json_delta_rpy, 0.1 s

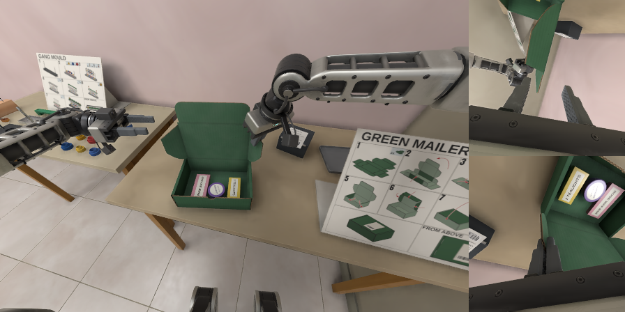R 477 -42 183, 28 20 -94, -57 82 0, 2. L 496 284 214, 12 -99 -7, 99 13 -3, 53. Base. Head 3 46. Camera 121 4 482, 70 4 -72, 5 -100 0

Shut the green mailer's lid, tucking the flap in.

{"right": {"grip": 0.00}, "left": {"position": {"x": 2.8, "y": -10.2, "z": -12.8}, "rotation": {"roll": -0.6, "pitch": -0.4, "yaw": -2.1}}}
